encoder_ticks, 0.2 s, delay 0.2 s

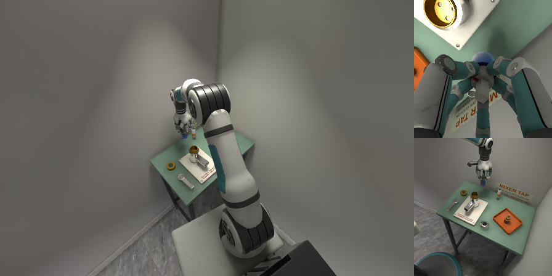R joints 2 41 80 0 59 -7, 689 -19 222, 0 0 -100, 100 8 0, 24, tips 0 -21 146, 19 -6 146, 11 16 146, -12 16 145, -19 -6 146. Torso joints 982. Base. Head -26 47. Camera 16 152 887, 61 -30 -74, -44 -90 0
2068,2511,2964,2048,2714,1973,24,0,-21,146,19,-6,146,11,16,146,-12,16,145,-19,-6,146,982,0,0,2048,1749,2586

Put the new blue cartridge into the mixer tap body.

2091,2375,3200,2049,2618,2013,9,0,-6,138,-3,1,132,-1,-2,133,0,0,134,3,0,134,982,0,0,2048,1750,2586
